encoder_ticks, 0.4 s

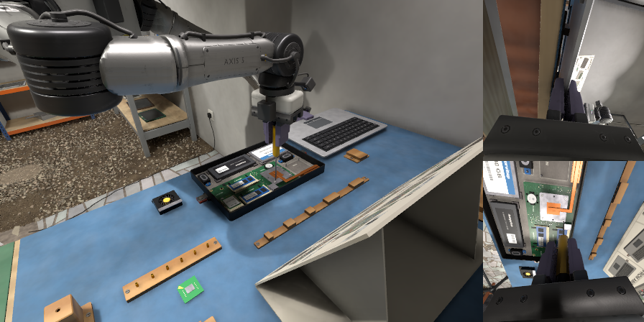R joints 83 33 -92 87 84 -84 -12, 584 -168 140, 1 0 -100, 92 -40 0, 16. L joints 53 43 -94 70 -121 -36 100, 639 231 12, 75 -66 0, 0 0 100, 5. Torso joints 295. Base. Camera 659 -672 406, -26 80 -54, 96 26 -7
2994,2424,1006,3037,3008,1091,1911,16,2655,2533,981,2842,676,1639,3186,5,295,0,0,2048

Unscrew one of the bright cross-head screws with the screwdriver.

2979,2426,1031,3032,2997,1077,2547,0,2654,2533,982,2841,676,1637,3184,0,295,0,0,2048
